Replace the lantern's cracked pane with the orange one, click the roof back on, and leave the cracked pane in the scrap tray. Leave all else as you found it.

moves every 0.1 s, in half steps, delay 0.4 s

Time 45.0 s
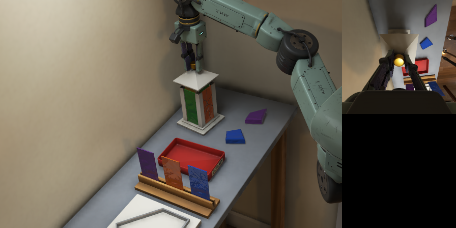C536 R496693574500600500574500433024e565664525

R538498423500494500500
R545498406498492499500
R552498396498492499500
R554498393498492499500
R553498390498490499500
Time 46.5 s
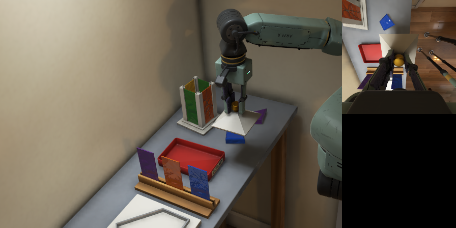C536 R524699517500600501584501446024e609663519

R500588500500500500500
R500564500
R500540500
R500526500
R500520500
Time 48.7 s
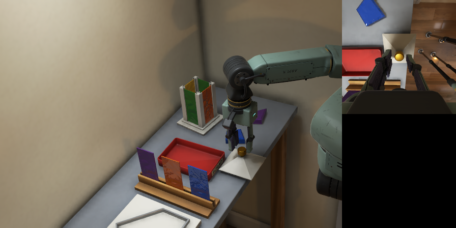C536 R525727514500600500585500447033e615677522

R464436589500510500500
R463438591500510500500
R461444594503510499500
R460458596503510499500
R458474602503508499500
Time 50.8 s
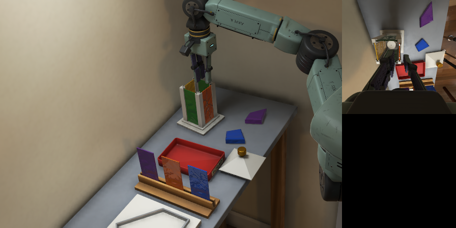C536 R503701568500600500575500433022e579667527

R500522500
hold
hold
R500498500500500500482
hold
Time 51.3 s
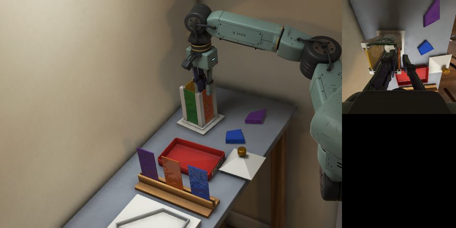C536 R503713568500600500575500433018e582673529

hold
hold
hold
hold
hold
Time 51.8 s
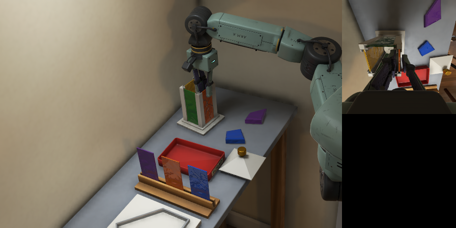C536 R503715568500600500575500433011e582673529

hold
hold
hold
R500482500
R500460500
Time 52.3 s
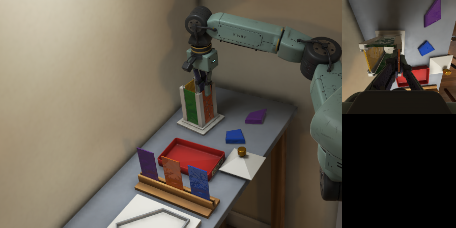C536 R503715568500600500575500433002e582673529

R501434498
R500418500
R500408500
R500404500
R500408500
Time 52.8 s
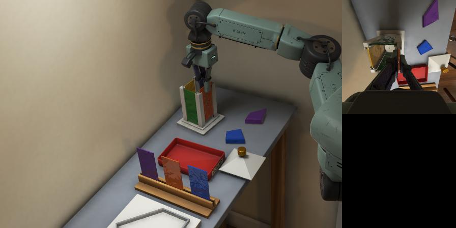C536 R503711568500600500575500433002e582671529

R499410497
R498424495501498503500
R496442489504498506500
R495466473508498512500
R491484456512496517500
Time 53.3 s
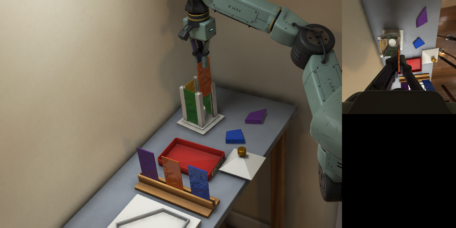C536 R503686568500600500575500433002e575661525

R488498440517494525500
R483508431519492531500
R483520426519492531500
R483530426519492531500
R481548425521494532500
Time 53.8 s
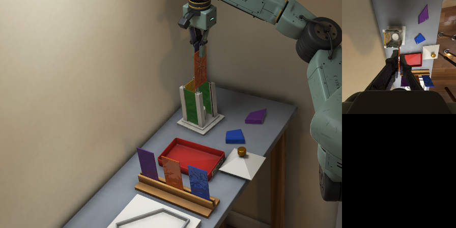C536 R502676562490599507576512436002e578655522

R481564425521494532500
R480578429521492532500
R479588431521492532500
R479592435520492529500
R479594435521494527500
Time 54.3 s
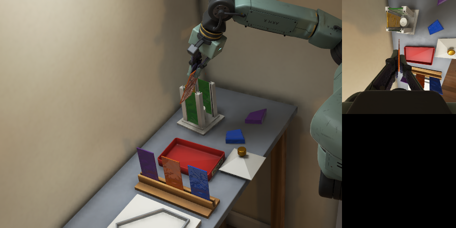C536 R498682545466591523573541445002e601661521

R480586442518494524500
R480576451514494522500
R488560468509496515500
R495546482
R498524495502498501500
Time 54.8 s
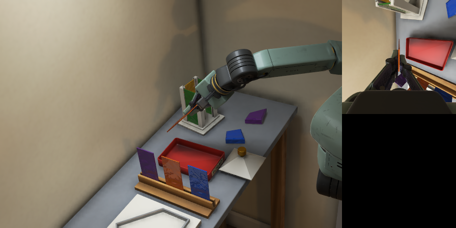C536 R492706526442572538560570461002e615675521

hold
R500500500500500500500
hold
hold
R504514500
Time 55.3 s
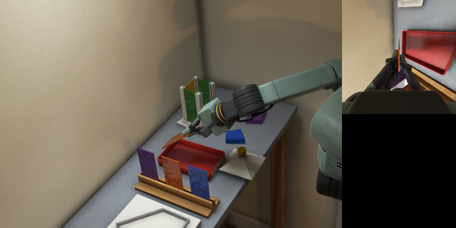C536 R490717521435564540555577466002e616684523

R507528499500498500500
R505538498
R503540499
R503538499
R501530498500500500514
R500518500
hold
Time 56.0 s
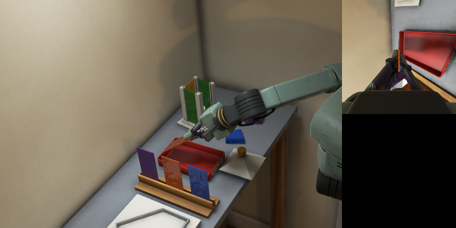C536 R490721521434564540555577467002e617687523

hold
R500500500500500500508
R503506499498500495500
R505516498494500489511
R507526494490500484500
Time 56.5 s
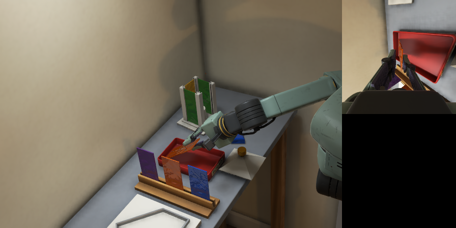C536 R491729521434564540555577467020e617692523

R509534495487500481509
R508538497485500475500
R506538496484500473504
R503532497481500469500
R503526497482500467500
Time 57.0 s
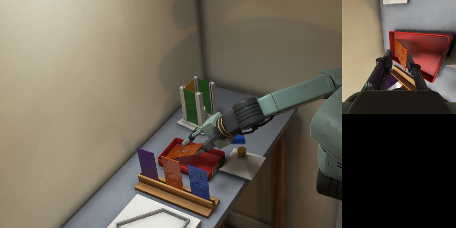C536 R491731520438568538558573465034e616690524

R509514495484500473500
R513508491488500479500
hold
R503500497
hold
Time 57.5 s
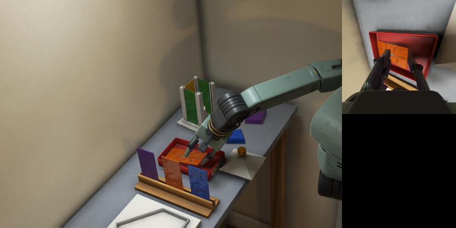C536 R493740519458587525574549455042e606683527

hold
R500482500
R500462500498498499480
R497440497499494497500
R494430493501488494500
R491434487504478491500
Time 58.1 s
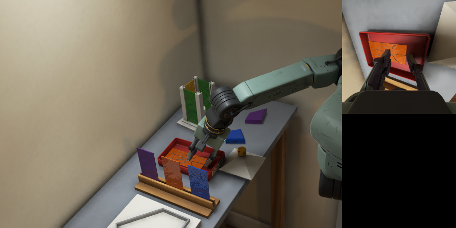C536 R495741518466592521579540452042e603681527

R488444483503468488500
R486458483503464488500
R486464483503464488500
R487466481503466488500
R487464481504466486500
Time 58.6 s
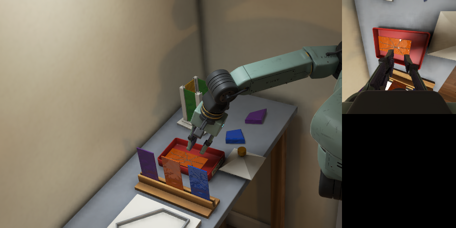C536 R494727517468593518584537460022e601674526

R486464483504464486500
R486466483503464488500
R486466483503464488500
R487466481503466488500
R487466481504466486500
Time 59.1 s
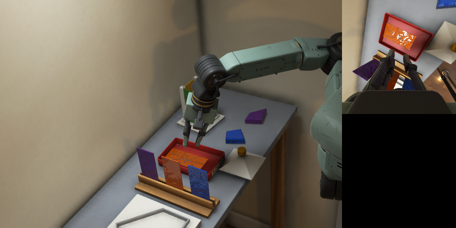C536 R490717512473596512595528489022e594669527

R487466481506464487500
R487468481503464488500
R485474480503466488500
R484478477501464487500
R482484476501464489500
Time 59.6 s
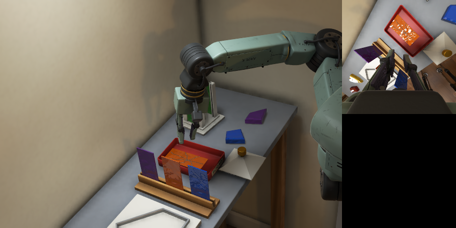C536 R487708507481598508596517520022e584666526

R481488474500464491500
R479492473500466491500
R478496470498464490500
R478500470498464490500
R477502469498464490500
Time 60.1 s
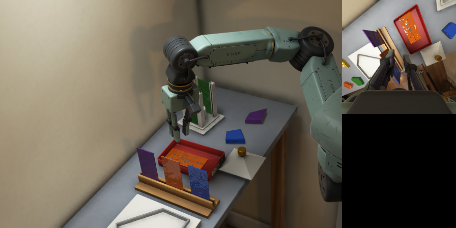C536 R483701502489599505586507551022e573663525

R478502472497466492500
R483506479498476495500
R491512487499484497500
R496510494
hold
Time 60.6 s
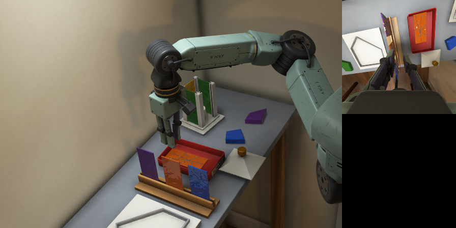C536 R478700494497600501566501575022e561664524

R500500500500500500500
hold
hold
R501516494500498500496
R501532489
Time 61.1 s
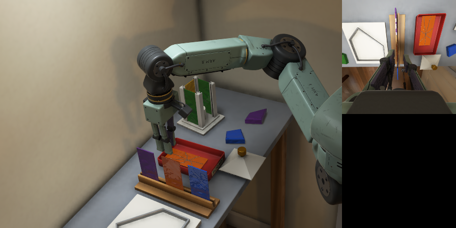C536 R475702491500600500555500583022e556665524

R501548489500498500500
R501552494500498500500
R500550496
R501538498
R500522500
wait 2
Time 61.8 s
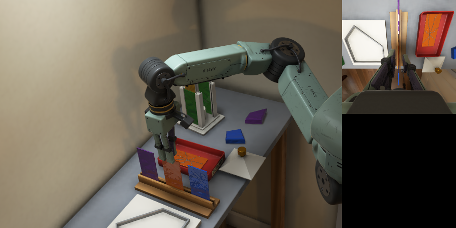C536 R475711489500600500554500584018e556669525

R500498500500500500482
hold
hold
hold
hold
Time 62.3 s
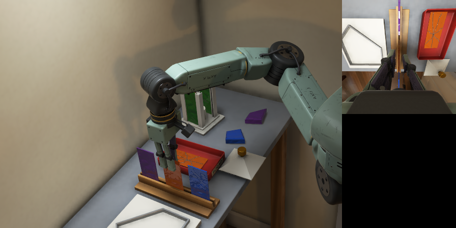C536 R475716489500600500554500584018e556672526

hold
hold
hold
hold
hold
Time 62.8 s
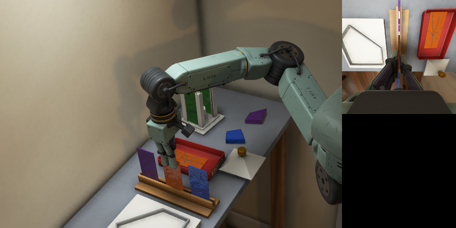C536 R475716489500600500554500584002e556671526

R500482500
R500462500
R502440501
R502430505500504500500
R507432519500512500500
R511442534501520498500
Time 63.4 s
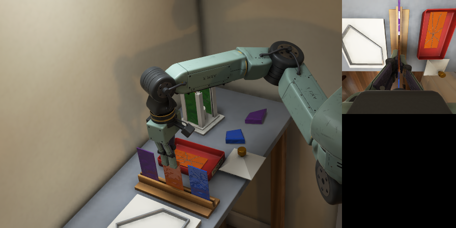C536 R475716489500600500554500584002e556671526

R517454550500530500500
R520462558500536500500
R521466560500538500500
R521468560501538498500
R520468562501538498500
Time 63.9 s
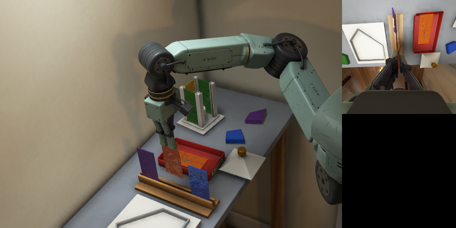C536 R477699493500600500560500580002e557664524

R521468560500538500500
R521468560500538500500
R523466561502538501500
R523466561502538501500
R523468561500538500500
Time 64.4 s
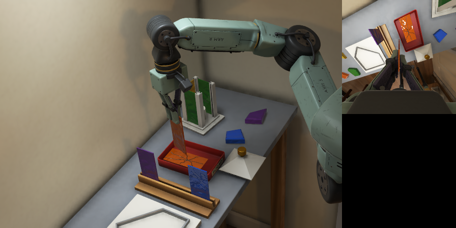C536 R482690508500600500583500556002e565659523

R521474560501538498500e514478489
R520476562501538498500
R519480559502538501500
R522484563502538501500
R523490561502538501500
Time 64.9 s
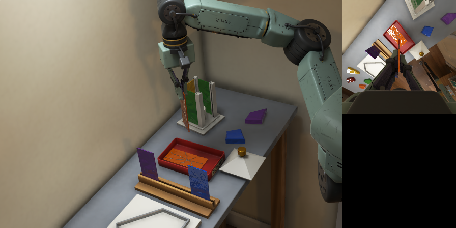C536 R487681523500600499597500525002e571655522

R521494560500538500500
R521498560500538500500
R521500560501538498500
R521500560503536499500
R521500560502538501500
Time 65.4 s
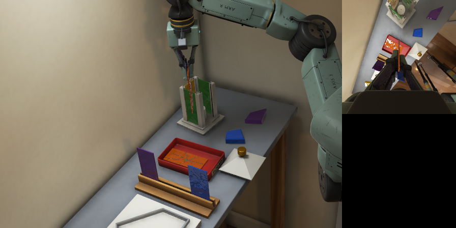C536 R493677539500600500600500491002e574652520

R521500560502538501500
R521502560500538500500
R519502555501534498500
R518504548501530498500
R511510534502520501500
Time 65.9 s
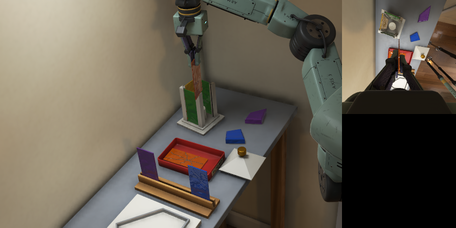C536 R498677555500600500591500459002e573652520

R505518518502512501500
R501514507
hold
R500500500
hold
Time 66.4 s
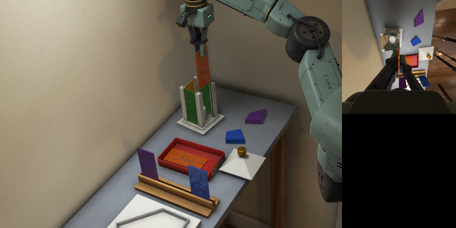C536 R503678567500600499576500435002e571653520

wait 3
R500502500
R500504500
R500508500
R500510500
R500510500
R500508500
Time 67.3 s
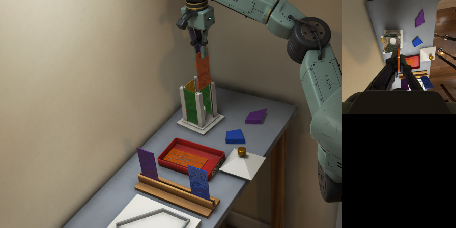C536 R503680568500600500575500434002e571654521

R500506500
hold
hold
hold
R500518500
